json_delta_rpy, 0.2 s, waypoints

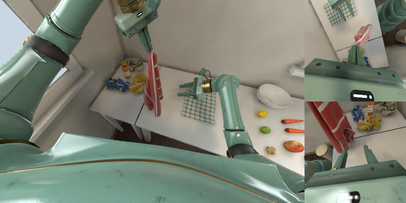R 469 -104 217, 14 80 -58, 98 -17 0, 50. L 459 74 463, 8 -29 -95, -68 68 -27, 2. Base. Head 8 60. Camera 107 9 686, 50 7 -87, 14 -99 0

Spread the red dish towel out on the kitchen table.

{"right": {"position": {"x": -0.3, "y": 0.2, "z": -0.2}}, "left": {"position": {"x": 0.6, "y": -1.1, "z": 3.4}, "rotation": {"roll": 1.6, "pitch": -2.2, "yaw": -8.0}, "grip": 0.00}}
